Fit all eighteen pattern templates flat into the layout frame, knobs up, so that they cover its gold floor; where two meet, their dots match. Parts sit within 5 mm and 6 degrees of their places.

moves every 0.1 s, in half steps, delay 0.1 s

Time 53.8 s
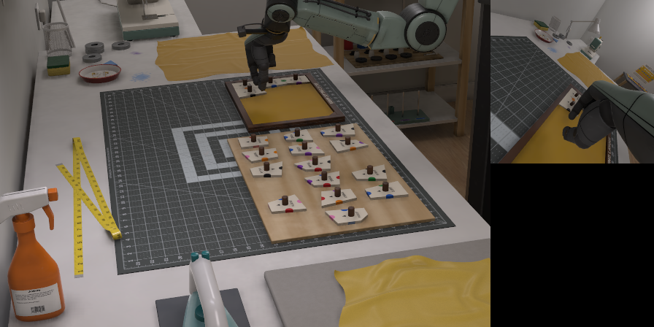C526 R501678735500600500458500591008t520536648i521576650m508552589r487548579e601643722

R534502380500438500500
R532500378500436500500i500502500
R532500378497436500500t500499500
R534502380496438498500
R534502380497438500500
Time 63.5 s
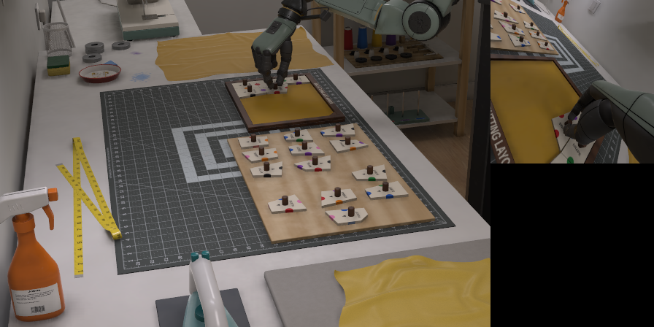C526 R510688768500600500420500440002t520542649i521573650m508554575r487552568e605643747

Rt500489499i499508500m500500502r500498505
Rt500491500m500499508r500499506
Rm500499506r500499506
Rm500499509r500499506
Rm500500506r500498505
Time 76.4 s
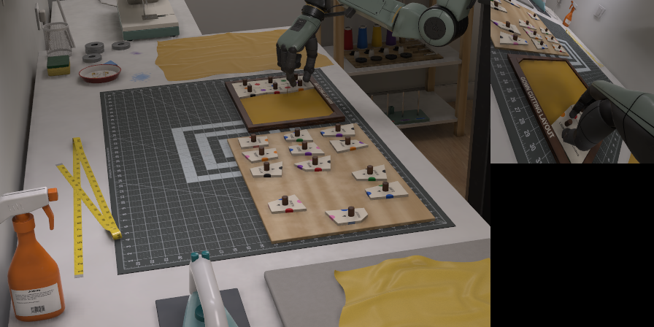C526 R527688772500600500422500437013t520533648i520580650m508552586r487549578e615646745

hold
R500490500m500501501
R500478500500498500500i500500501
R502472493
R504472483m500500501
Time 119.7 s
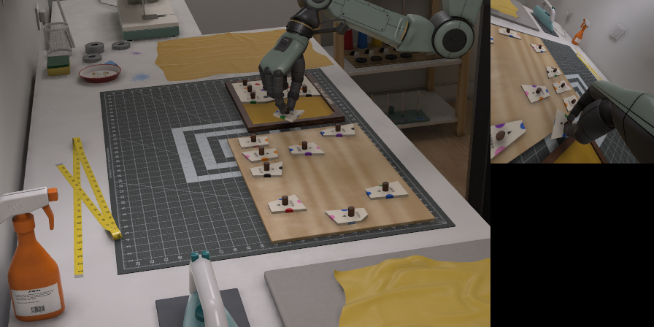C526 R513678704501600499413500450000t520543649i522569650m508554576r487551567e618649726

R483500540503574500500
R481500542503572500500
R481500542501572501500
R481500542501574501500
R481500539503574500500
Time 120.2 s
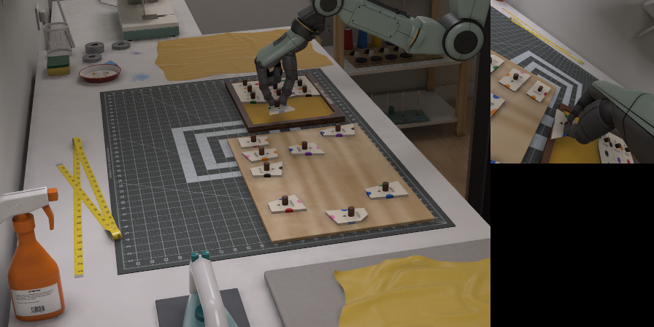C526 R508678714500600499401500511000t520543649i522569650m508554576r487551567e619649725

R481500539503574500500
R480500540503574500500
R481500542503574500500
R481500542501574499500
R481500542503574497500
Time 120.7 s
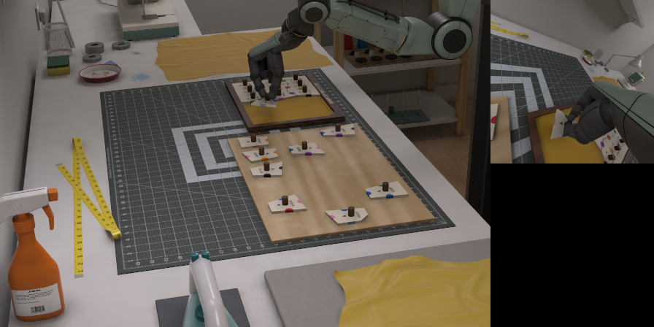C526 R503678727499600499437501578000t520543649i522569650m508554576r487551567e607646721

R480500540503572497500
R481500536501566499500
R484500533501560499500
R489504529501550499500
R490510522501540499500
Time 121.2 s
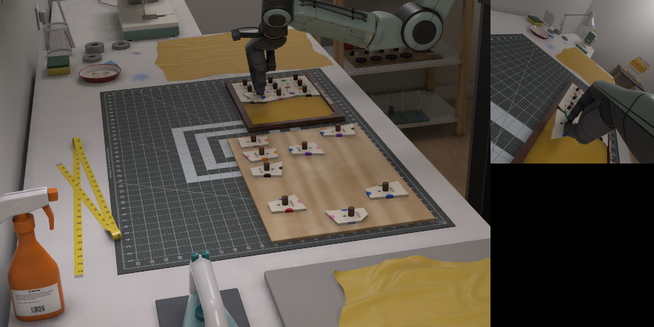C526 R498679736499600500488500599000t520543649i522569650m508554576r487551567e589638720

R494520517501528499500
R495526510501520499500
R497524506500512500500
R500518503500506500500
hold
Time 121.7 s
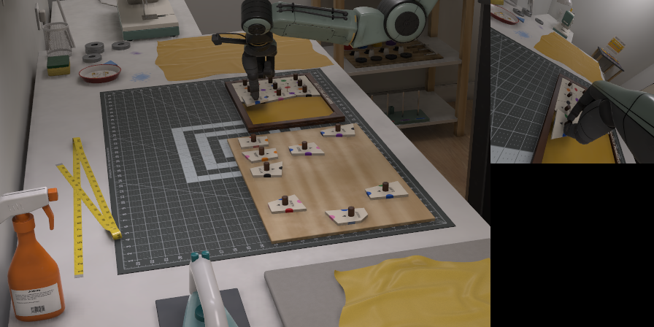C526 R497685740500600500510500600000t520543649i522569650m508554576r487551567e583634720

hold
R500500500
hold
hold
R500502500500502500500t502511497i501490497r500501500
R499504501500506500500
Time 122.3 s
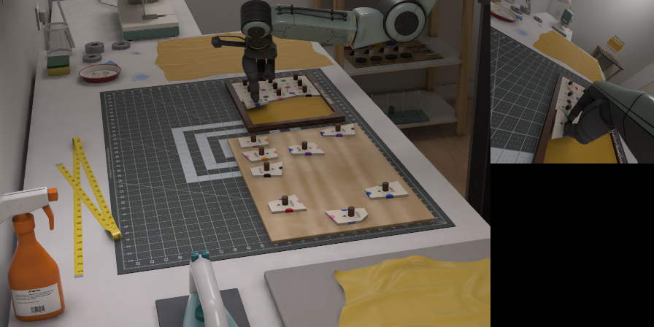C526 R497686740500600500511500599000t520543649i521569650m508554576r487551567e583634720

R499506501
R500508500
R500510500
R500508500
R497506503
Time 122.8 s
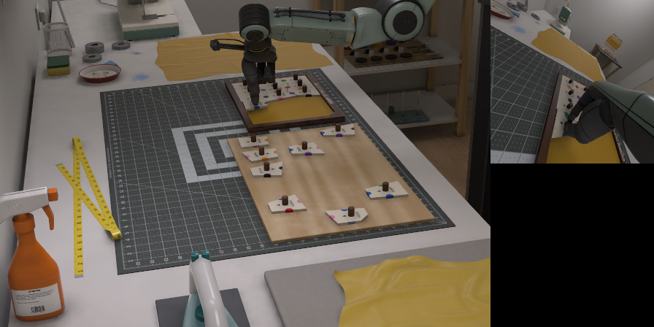C526 R497688740500600500513500599000t520544649i521570651m508554576r487552567e582634720

R496504504
hold
hold
R499500501
hold
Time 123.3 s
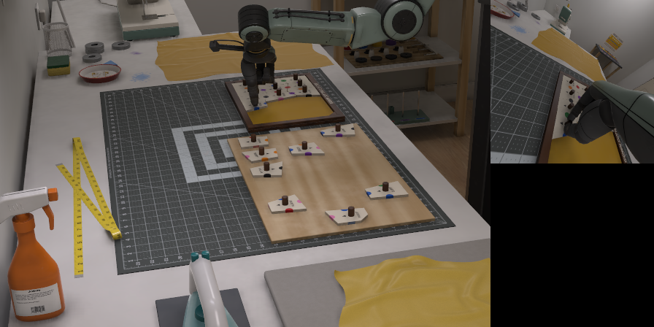C526 R496688741500600500513500599000t519544649i521570651m508554576r487552567e582633720

hold
Rt502508498i501492498
Rt501503499i501497499
Rt500499500i500501500
hold
Rt500499500
Ri499501500
Rt500497500i499503500
Rt501493499i499507499m500499503r500499503
Rt501490499i499509499m500500505r500499506
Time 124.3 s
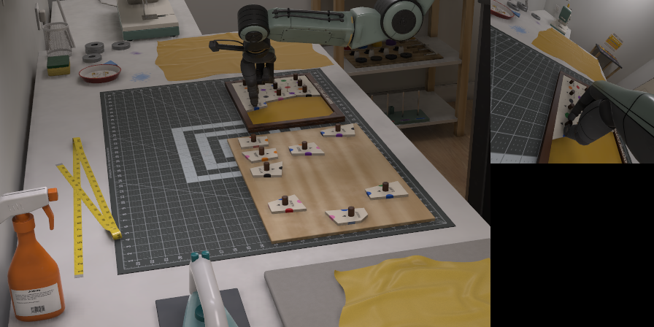C526 R496688741500600500513500599005t519539649i521574650m508553576r487551568e582633720

Rt500493500m500497507r500499506
Ri500503500m500499508r500499507
Rm500500505r500499506
Rm500501505r500498505
Rr500499503
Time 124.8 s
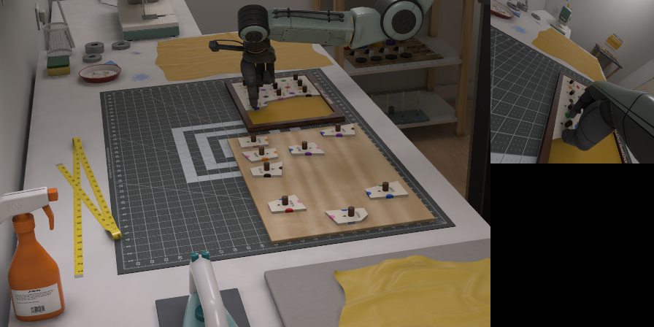C526 R496688741500600500513500599015t519532649i521580650m508552586r487549578e582633720

hold
Rm500501502
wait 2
R500490500m500500501
R501480499500498500500
R504474496500496500500
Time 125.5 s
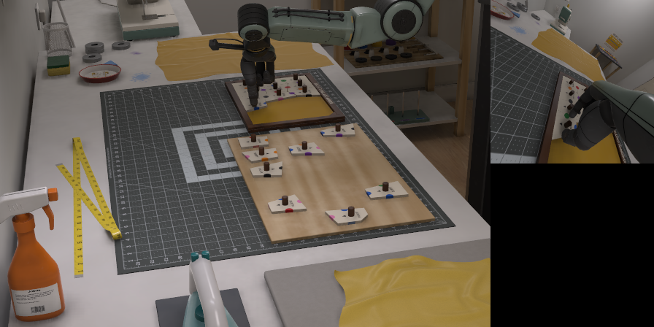C526 R496686741500600500512500599015t519532649i521580650m508553589r487549579e582633720

R512472489500492500500
R524470478500482500500
R537474463500472500500t500502500
R553482449500460500500i500499500
R567490437500450500500t500506499i500495499m500500498r500500499
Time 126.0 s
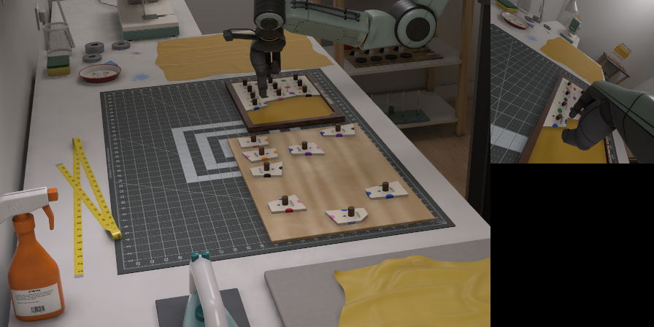C526 R504679733500600500490500600014t519533649i521580650m508552589r487549579e594640719

R577496424500440500500t500501500i500498500m500500501r500500501
R586500416499434499500t500503499i500498499m499500500r500499500
R587502415499432499500t500499501i500501501m500500501r500500501
R586502416500432500500t500501500i500499500
R580502422500438500500t500504499i500496499m500500498r500501498
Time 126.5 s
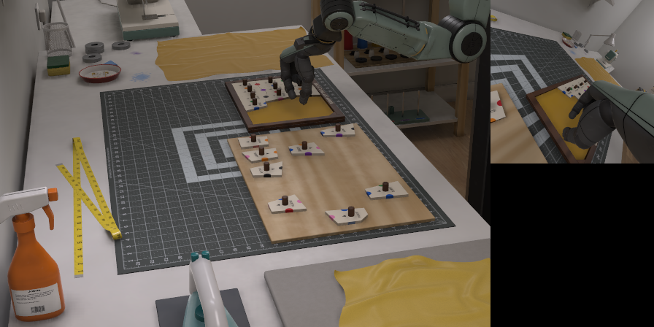C526 R529678709499600501431499572010t519536649i521577650m508552589r487548580e625650721

R573502428499444499500t500499500i499500500m500500501r499500500
R559504440497452497500m500500501r500500501
R547510454499462499500r500500501
R534514466497474500500i500501500
R524518476497482500500
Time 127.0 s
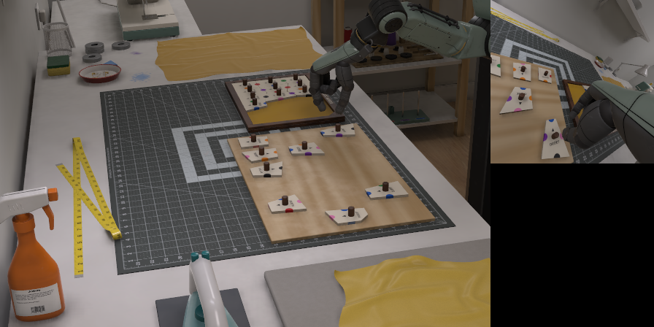C526 R542680696499600501410499544011t519535649i520578650m508552590r486549580e641651729

R513514485499488499500
R509512492499494499500
hold
hold
hold
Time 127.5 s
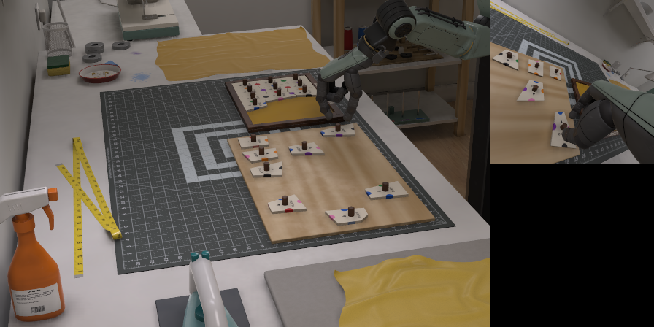C526 R544682694500600500408500539011t519535649i521578650m508552590r486549580e643651730

R500512500
R500524500t500502500i500499500
R500524500i499500500
R500520500t501506499i501496499m500500498r500500499
R500514500t500501500i500499500m500500499r500499500
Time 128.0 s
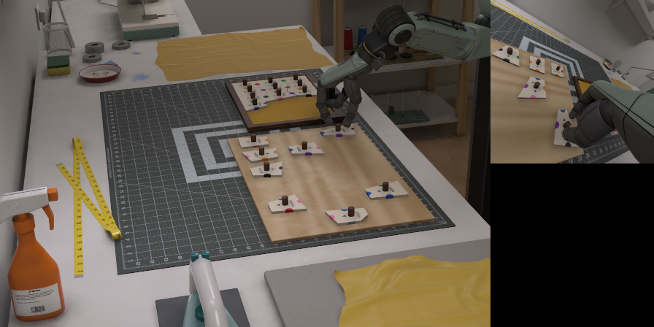C526 R544687694500600500408500539009t519537649i521577650m508552590r486549580e644650731

R500510500t500502500i500497500
Ri500498501m500500501
Rt500499500i500501500
Rt500505499i500497499m500500499r500501499
Rt500501500i500499500m500500501r500501500
Rt500504500i500497500
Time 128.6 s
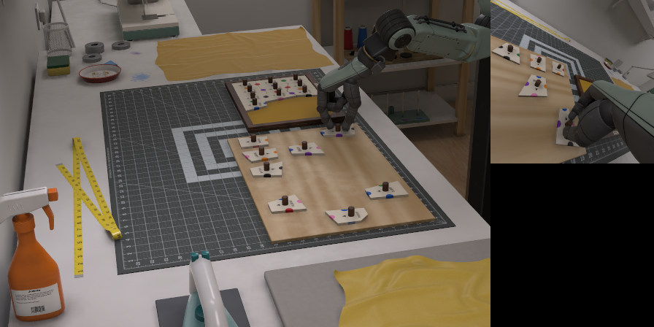C526 R544688694500600500408500539003t520541648i521574650m508552589r486549579e645650731

Rt500503501i500498501m500500501r500500501
Ri501496500
Rt500504500i501496500
Rt500501500i500498500
Rt500505498i500496499m500500499r500500499
Rt501509497i501492497m500500496r500500496
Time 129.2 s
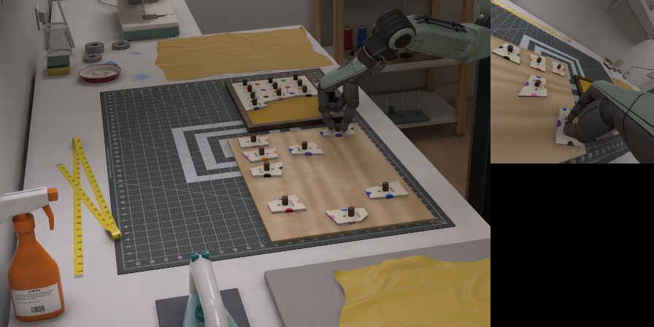C526 R544688694500600500408500539000t520543649i521571651m508552590r487549580e645650731

Rt501511496i502490496
Rm500500496r500500496
Rm500500496r500500497
Ri501490497m500500496r500500497
Rm500500496r500500497
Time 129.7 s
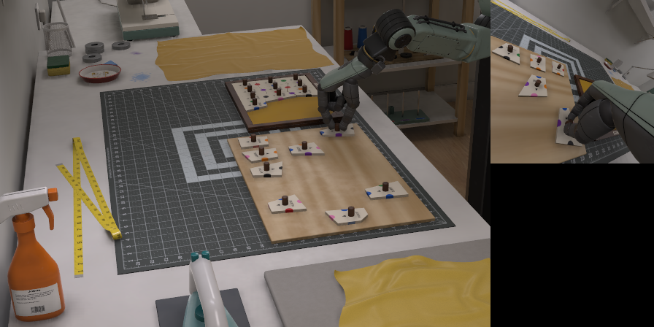C526 R544688694500600500408500539000t520544648i522571650m508553584r487549575e645650731

Rm500500496r500501497
R500498500
R500492500m500500496r500501497
R501486501
R497476506m500501497r500501497
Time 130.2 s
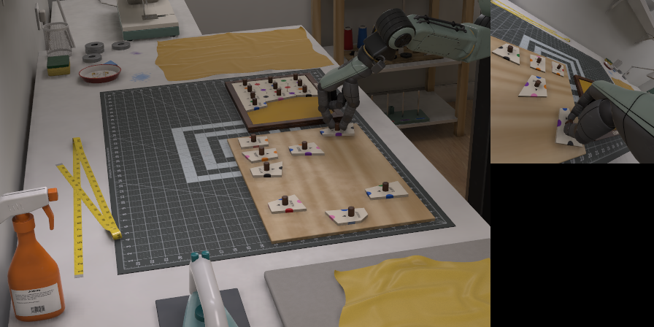C526 R544687694500600500408500539000t520544648i521571650m508553578r486550570e644650731

R491468514
R482468530
R472476547
R459482567
R448488585
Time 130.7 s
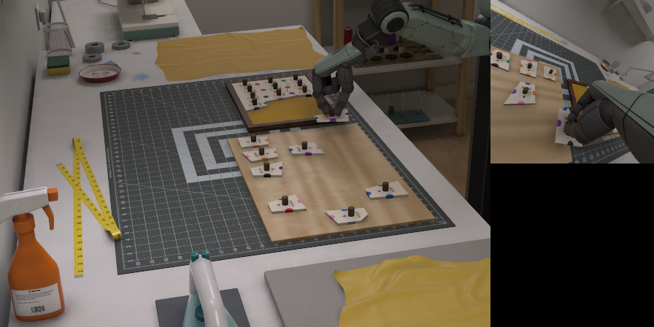C526 R539680702500600500408500539000t520544648i521571650m508554576r486551568e642651729

R442494596
R440498601
R440500598501502501500
R443502592
R453504579
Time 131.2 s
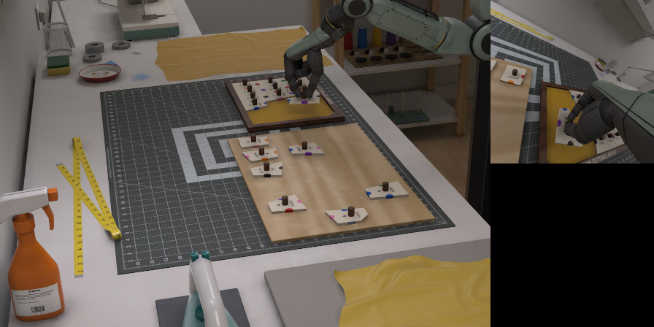C526 R522679731501600499408501540000t520544648i521571650m508554576r486551568e632650727

R463510563
R472518547
R480526532501502501500
R488526519
R492520510
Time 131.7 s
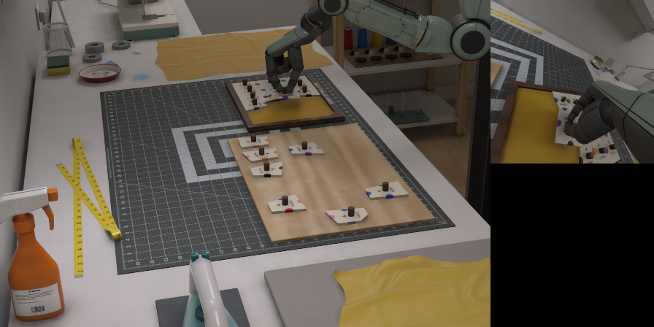C526 R515683743501600499408501540000t520544648i521571650m508554576r486551568e626650728

R497512506
hold
hold
hold
R500502500501498501500
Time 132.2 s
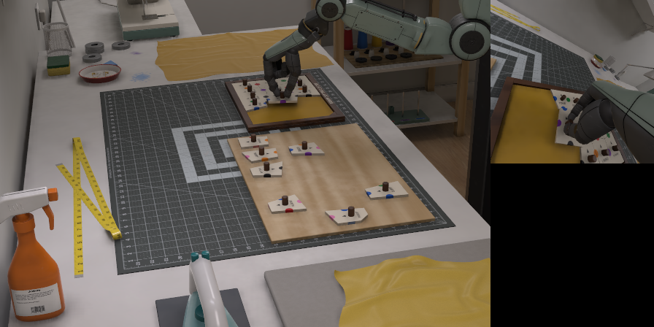C526 R514686744500600500409500540000t520544648i521571650m508554576r486551568e627650728

R500504500
R500506500500498500500
R500508500
R500510500
R500508500
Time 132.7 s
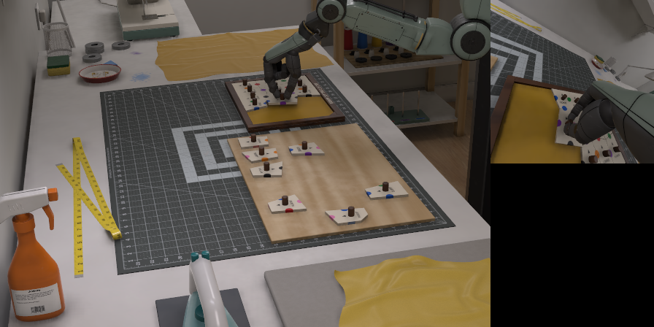C526 R514687744500600500408500539000t520544648i521571650m508554576r486551568e627650728

R499506501
R497502503
R496500501500498500500
hold
hold
